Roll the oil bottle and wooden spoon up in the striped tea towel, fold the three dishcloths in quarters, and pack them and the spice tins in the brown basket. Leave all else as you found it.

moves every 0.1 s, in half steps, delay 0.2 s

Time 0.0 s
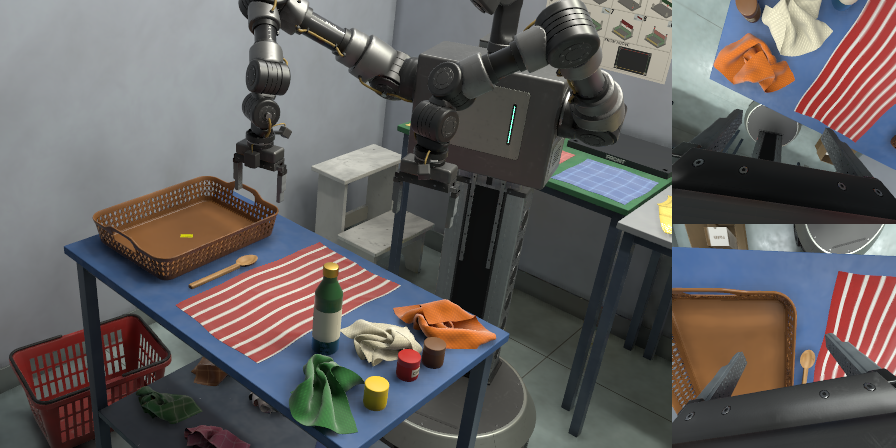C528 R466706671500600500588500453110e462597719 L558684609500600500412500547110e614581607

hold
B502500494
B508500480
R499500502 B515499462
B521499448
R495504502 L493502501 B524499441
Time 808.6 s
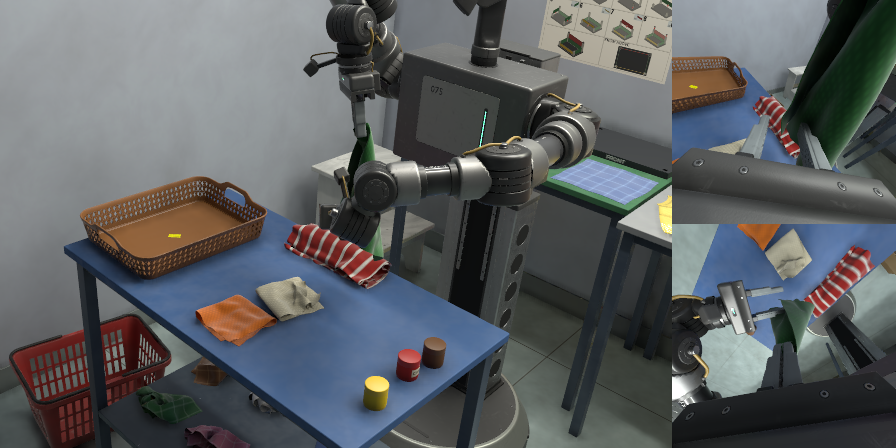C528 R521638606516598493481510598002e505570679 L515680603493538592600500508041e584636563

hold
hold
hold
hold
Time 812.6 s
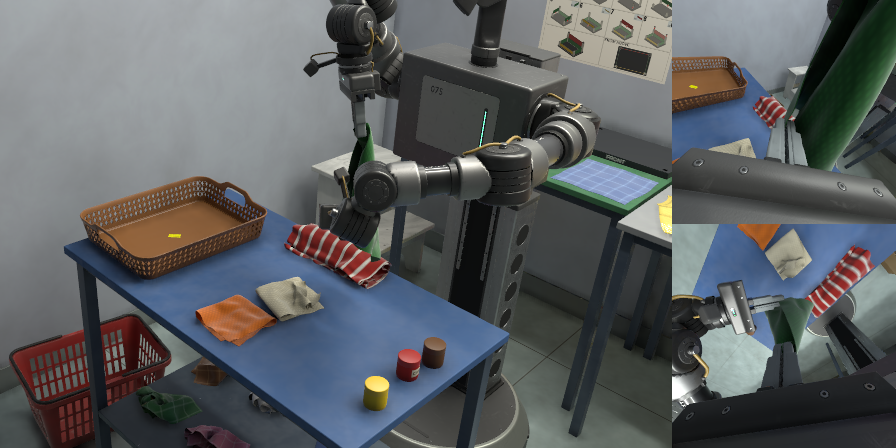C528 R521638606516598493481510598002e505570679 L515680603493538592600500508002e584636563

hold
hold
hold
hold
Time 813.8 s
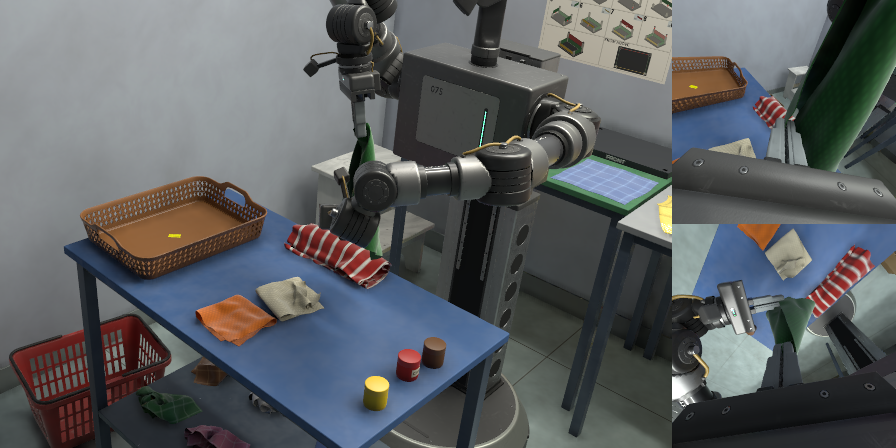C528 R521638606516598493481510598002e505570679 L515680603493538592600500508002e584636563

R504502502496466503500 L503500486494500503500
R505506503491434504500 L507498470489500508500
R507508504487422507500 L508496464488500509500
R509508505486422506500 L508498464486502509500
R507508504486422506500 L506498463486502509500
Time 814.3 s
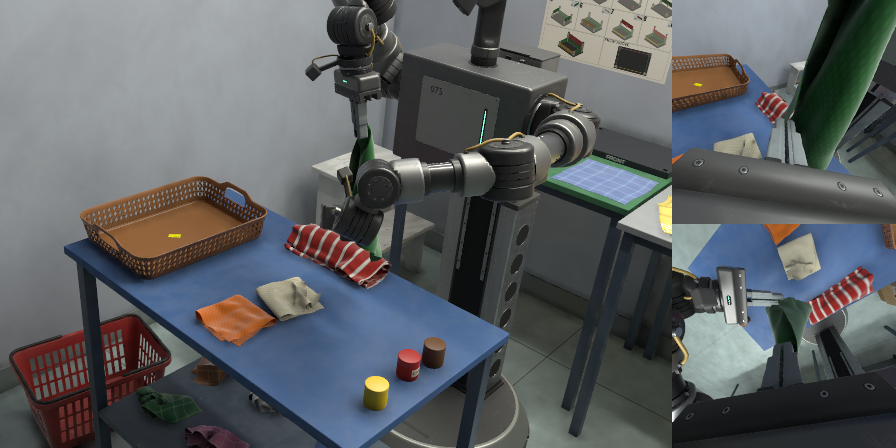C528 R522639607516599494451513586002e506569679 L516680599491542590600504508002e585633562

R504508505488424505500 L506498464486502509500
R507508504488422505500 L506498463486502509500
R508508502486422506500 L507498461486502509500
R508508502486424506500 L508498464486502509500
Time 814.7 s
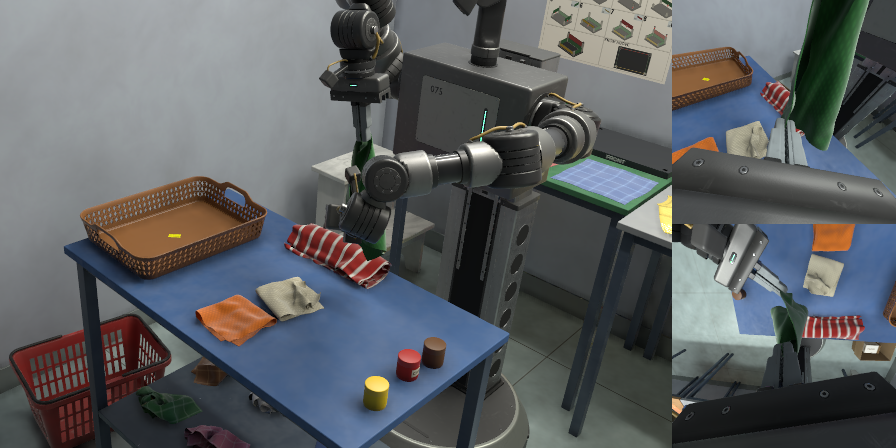C528 R523641607516599493412517543002e507567681 L517680591489550586599511506002e587628562

R509510505486422506500 L506498464485502508500
R515516501485428503500e509490505 L503494465480504512500
R521522495483430502500e504496502 L500490466474506518500
R527526492481432501500e496502498 L498488465471506521500
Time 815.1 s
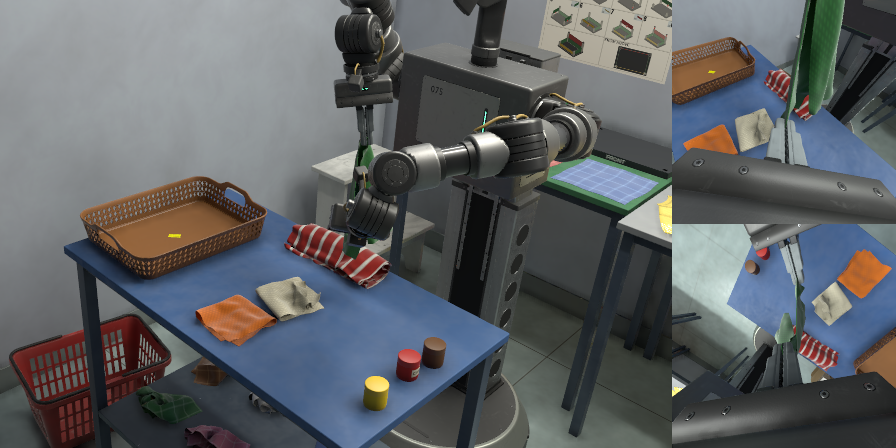C528 R525643608516598492402514486002e509565683 L518679583487558580598518503002e588622562

R528528490479432500500e495504497 L499488463469508520500
R527528492478434502500e495506497 L498488462470508518500
R524528493478434504500e485512494 L497488464470508518500
R525526491478434504500e484512491 L498488465468508517500
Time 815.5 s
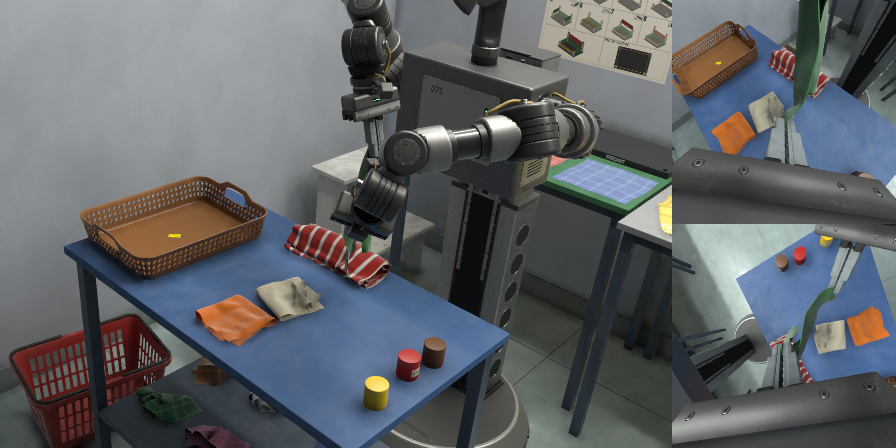C528 R531649606520597487422508438002e509565683 L518677575482572567595531492002e592615562

R525526491478432504500 L498488465469510515500
R527526492477434506500 L498488465469510515500
R528526490474438506500 L498488465469510515500
R531526485475450505500e488518484 L504492468475510512500
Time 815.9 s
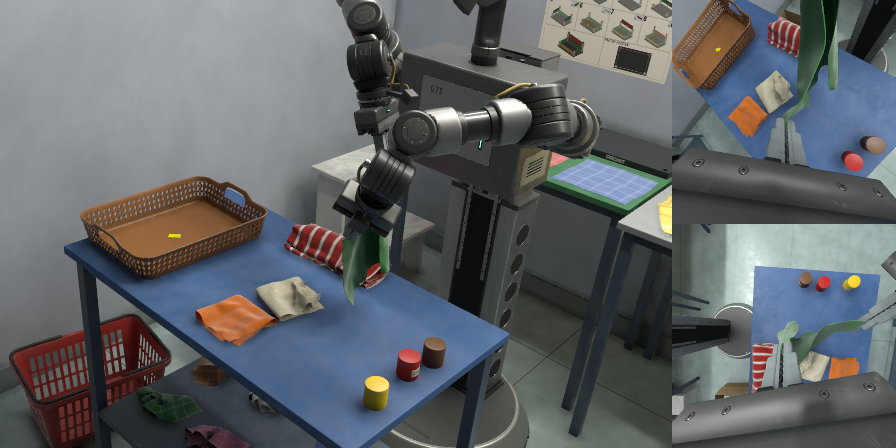C528 R536655604525595482461493408002e507567681 L517674567477583551589539478002e595607563

R535524478478464502500e486522479 L509498471482512508500
R533522472481472501500 L511500472483512507500
R533522472481474501500 L511500472486512506500
R535522473478472502500 L512498473486512506500
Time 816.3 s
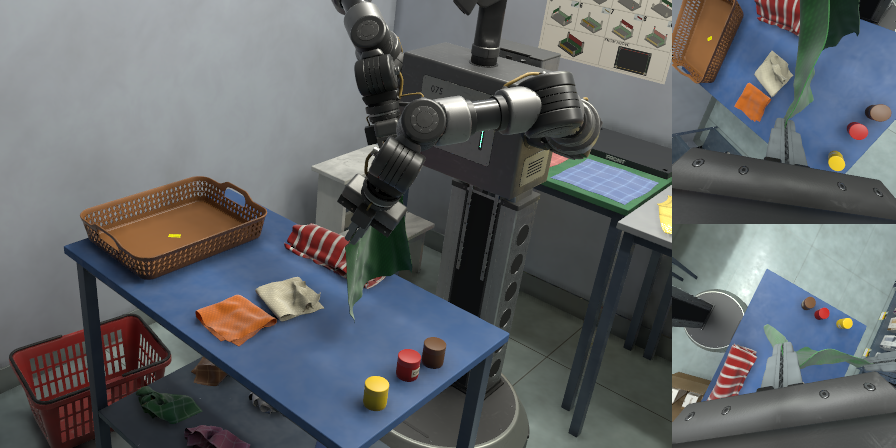C528 R543661600529592475494475403002e506570678 L519673560473588538583541463002e598602563

R537522474478474502500 L511498474486512506500
R535522473478474502500 L511500474484512505500
R535522473478474504500 L510500473484512505500
R532522474478474504500 L511500472484512505500e505498498
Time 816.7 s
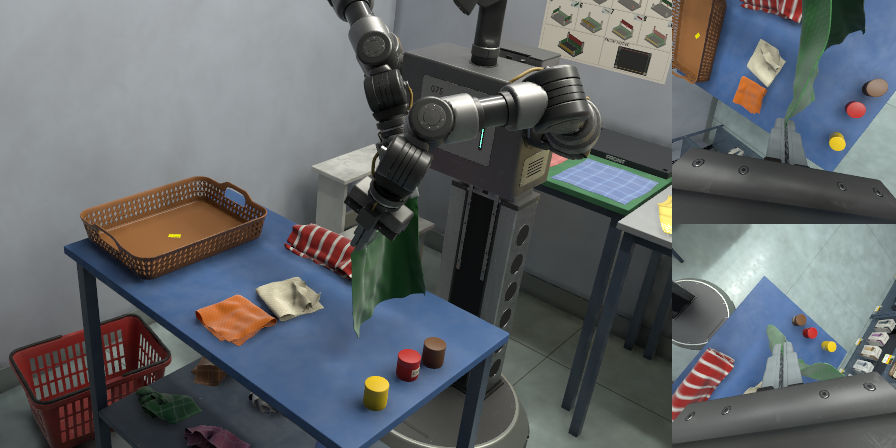C528 R551666594533588468514461409002e507574672 L521673554472591531578540451002e601599564

R535522473478474504500 L511500472485512503500e507504495
R535522473477476506500e497528471 L511500474485512503500
R531522476478478507500e496528473 L511500476485512503500
R519514485486486504500e501518485 L506500485490508501500
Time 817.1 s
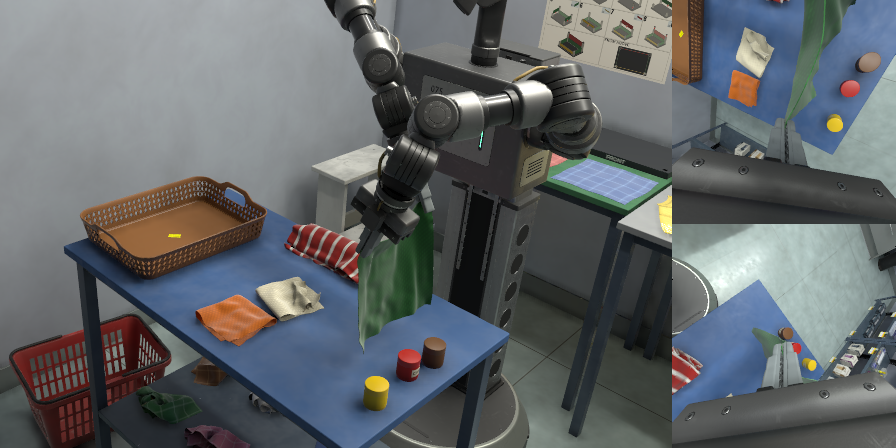C528 R558671588538584460533448421002e509578667 L523673548471593522571536440002e602599563

hold
hold
R501498503
hold
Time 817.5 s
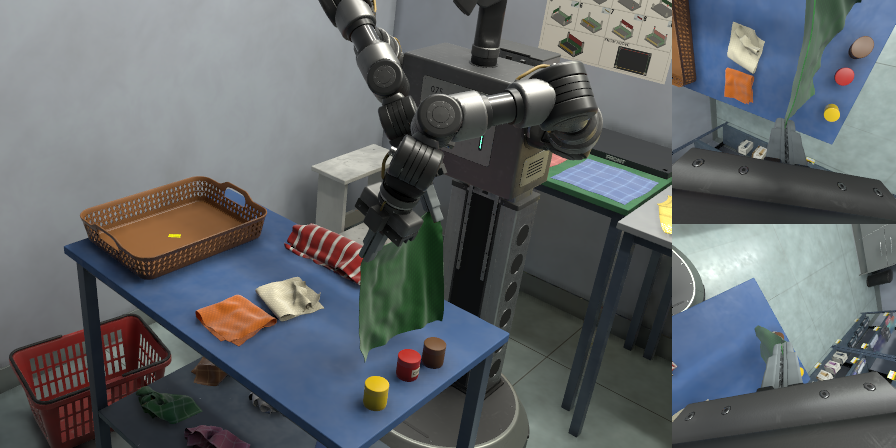C528 R562673585539581457540442429002e509582663 L525673546472594518568533435002e603598563

hold
hold
R503500499
hold
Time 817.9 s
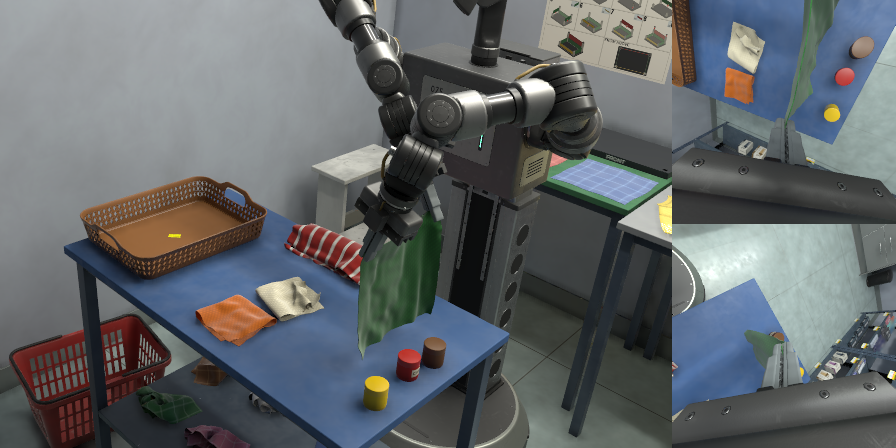C528 R562673586539581457540443429002e509582663 L524673546472594518568533435002e603598563

hold
hold
hold
hold
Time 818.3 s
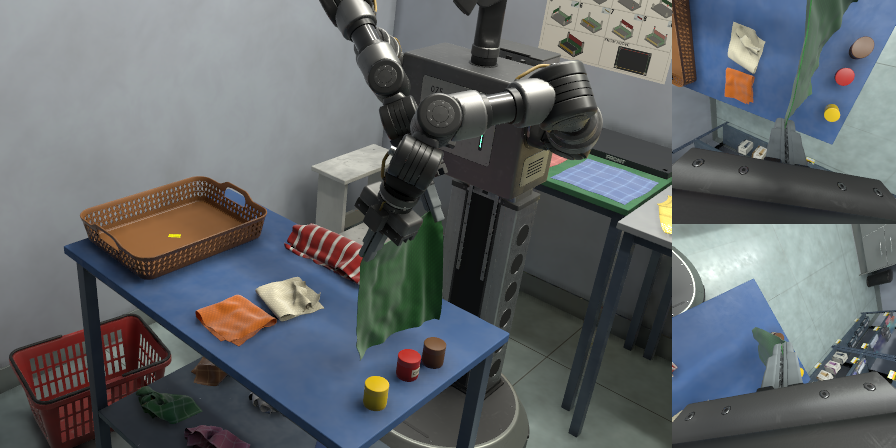C528 R562673585539581457540443429002e509582663 L524673546472594518568533435002e603598563

hold
hold
hold
hold
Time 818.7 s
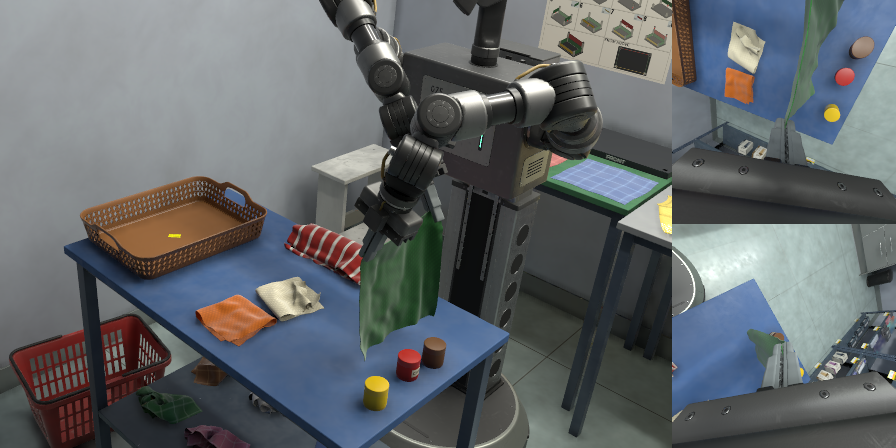C528 R562673585539581457540443429002e509582663 L524673546472594518568533435002e603598563

hold
hold
hold
hold
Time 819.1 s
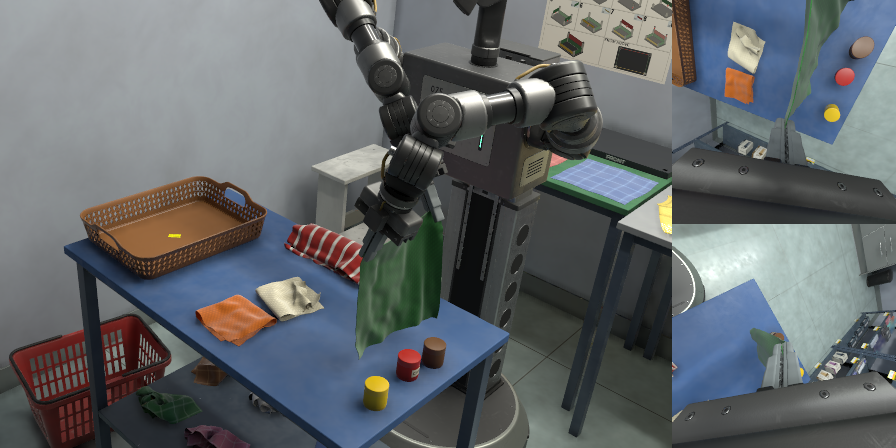C528 R562673585539581457540443429002e509582663 L524673546472594518568533435002e603598563

hold
hold
hold
hold
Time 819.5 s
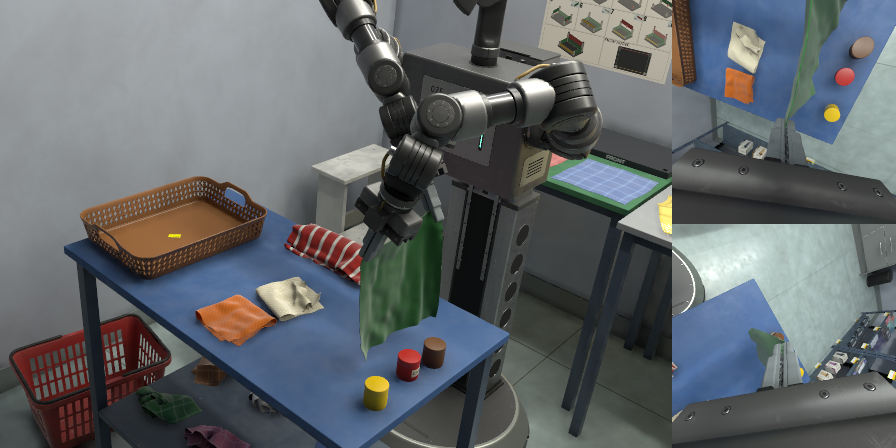C528 R562673585539581457540443429002e509582663 L524673546472594518568533435002e603598563

hold
hold
R468532530504498505500 L467534528
R436568561509496509500e449520511 L434568555499502497500
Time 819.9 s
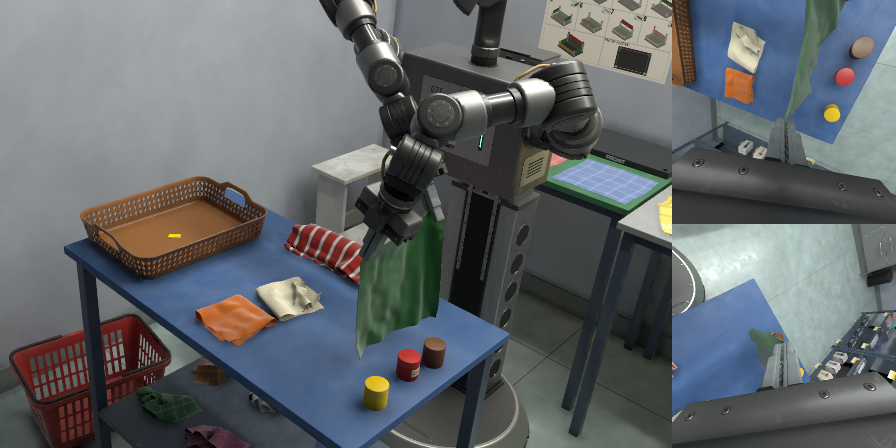C528 R562673585539581457540443429002e509582663 L524673546472594518568533435002e603598563

R422588574510496510500e434536510 L418590567497502496500
R420594573510496510500e431548506 L417594569496500495500
R433596566509496512500e440554502 L432596563
R446592555511496513500e448560495 L444590554496500498500
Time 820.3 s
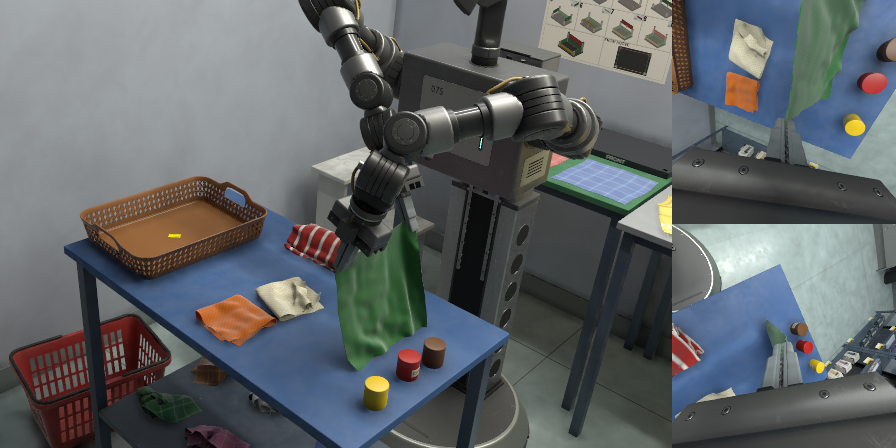C528 R549688598535586462545449426002e500586665 L511688557474595518568531434002e593605565

R458586544511496513500e460560490 L457584543
R463578535511496513500e482550483 L463578535497500496500
R470570527511496513500 L471570528497500496500
R478558520512498511500e502534479 L480558521497500496500
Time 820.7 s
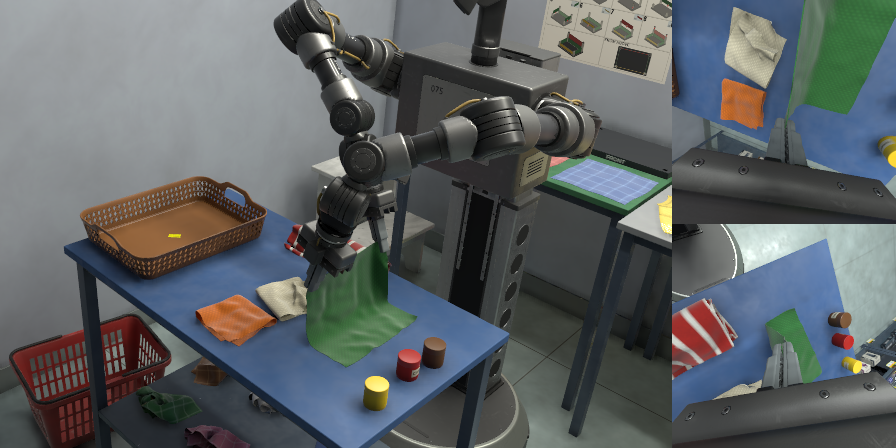C528 R538707609529591470551459425002e488599664 L500707568476596516569528434002e578618571

R488542514512498511500e507530479 L489542512497500496500
R494528508509496512500e510522481 L494528508497500496500
R498514504 L496514503
hold
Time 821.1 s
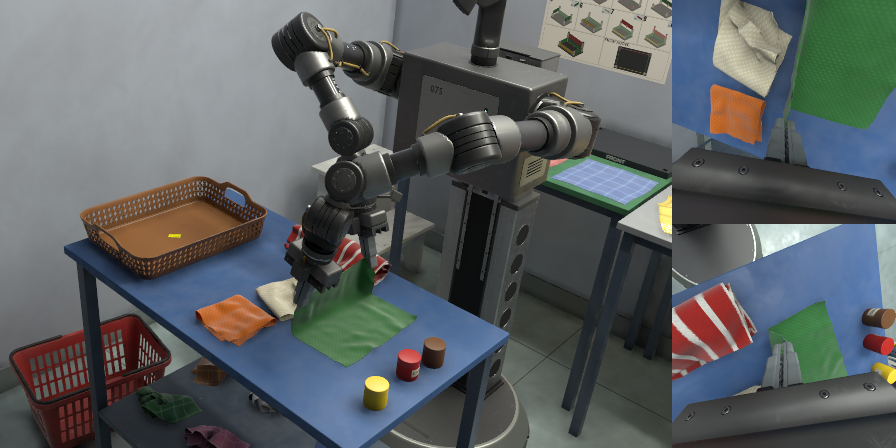C528 R534719613522595479556470423002e488607660 L495718572479597515570525433002e570627576

R500500500 L500500500
hold
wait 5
R515498490504498505500 L517498486
R528498477508496506500 L533496472502500501500
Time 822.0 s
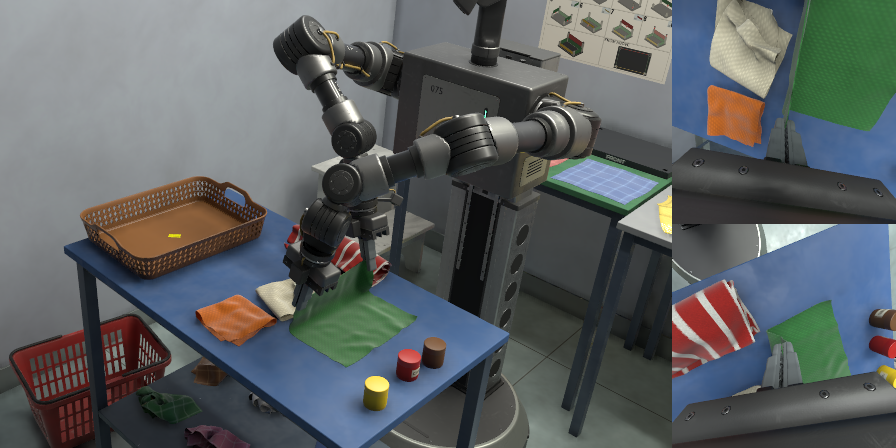C528 R533720613520596480557472423002e489608658 L495720572480597514570524433002e568628578

R537498470508496506500 L543494466
R537498470507496508500 L544496465504500500500
R531504471511496513500e561510462 L539502466504500500500
R530512470514496517500e563526459 L534510471504500500500e533514468
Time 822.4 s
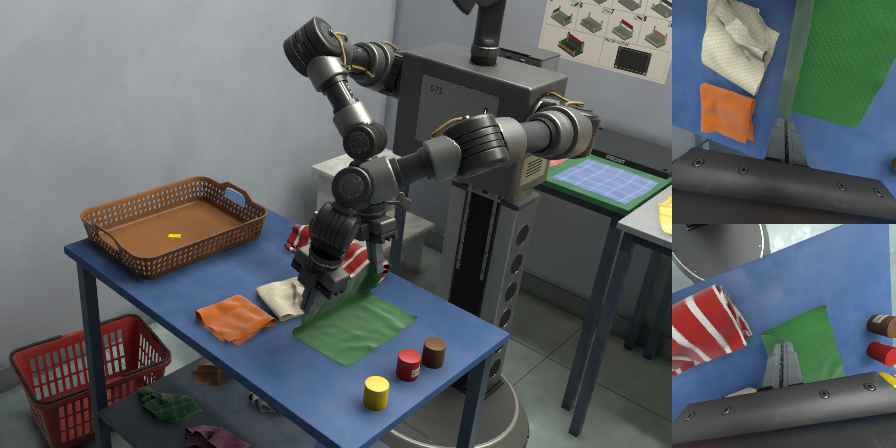C528 R538719609517597484560477423002e496608654 L501719567479597515570525433002e573627572

R532516470516496517500e568534457 L535514469504500502500e536522467
R532516470514496517500e572536459 L536518467504500502500
R528520477509496512500e550540470 L530520473504500502500
R520522484505496507500e529542479 L521524482504500500500
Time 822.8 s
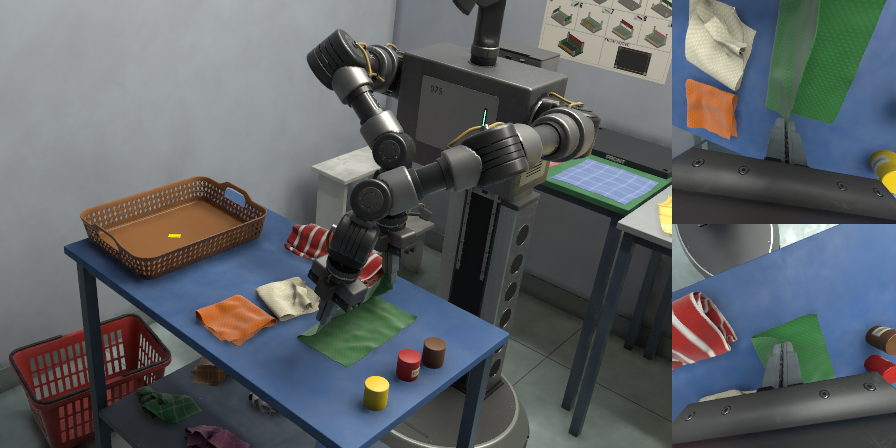C528 R545721602507600494564491424002e510613645 L508721560478596518570528434002e581629565

R516526488503498504500e523540483 L514528487
R513526489503498504500e517542486 L511526488502500501500
R509524491e505542491 L512524491
R507522495e498538495 L508522493
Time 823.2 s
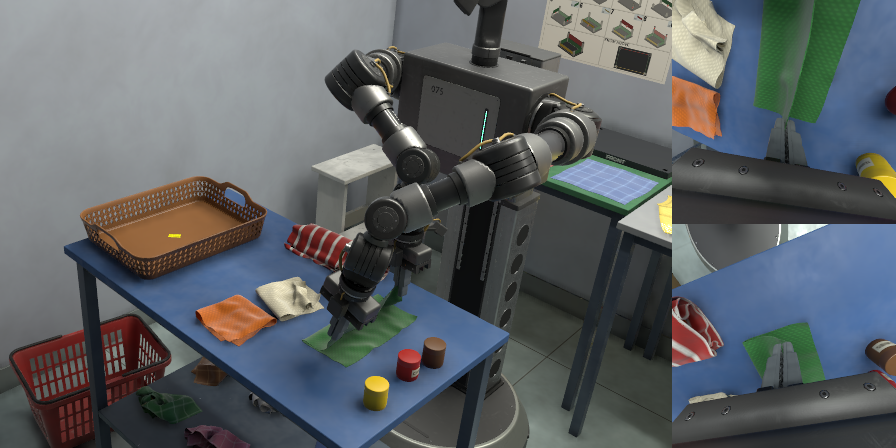C528 R550726598501600500566499425002e518621640 L514726556478595521570530435002e585633562

R505520496e497532496 L505518496
R502518496e497534496 L502518496
R504518497e495534497 L504518497
R505518496e499532497 L504518497
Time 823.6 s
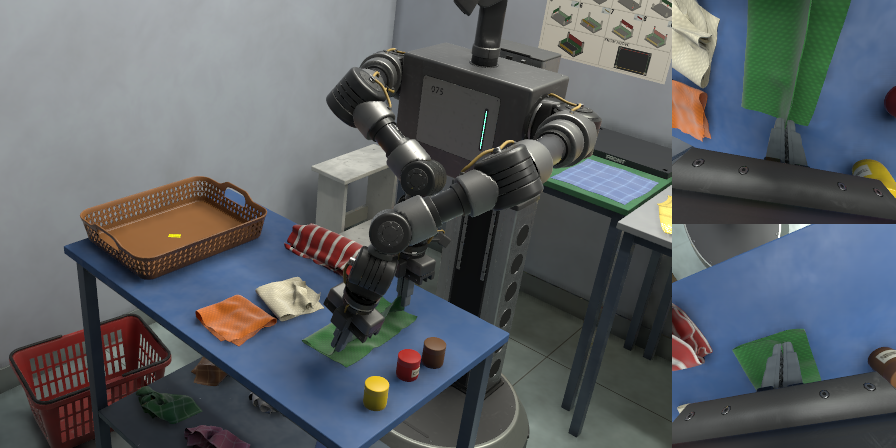C528 R552731596500600500566501425002e519630638 L516731554477595521570531435002e586636561

Re501516498 L504510497
L503504499
hold
R501502503
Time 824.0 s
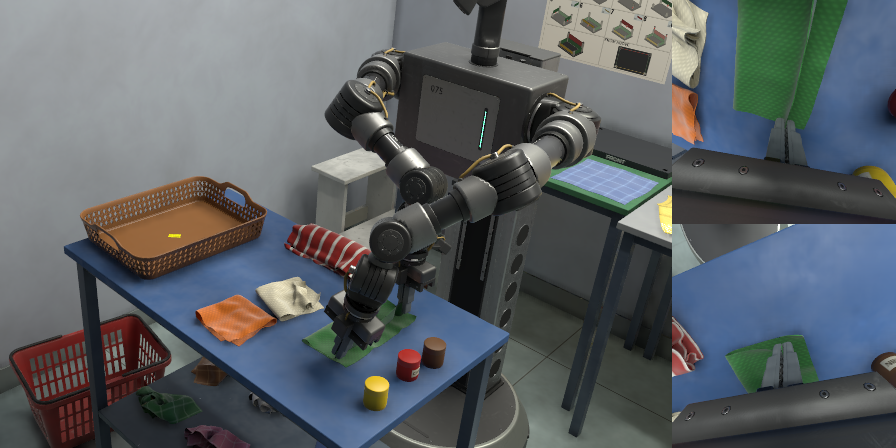C528 R553734596500600500566501425002e518636637 L516734553477595521570531435002e586639561

R500502500500500500512 L499500502500500500512
R500500500 L500500500500502500500
R501498503 L497498501
hold
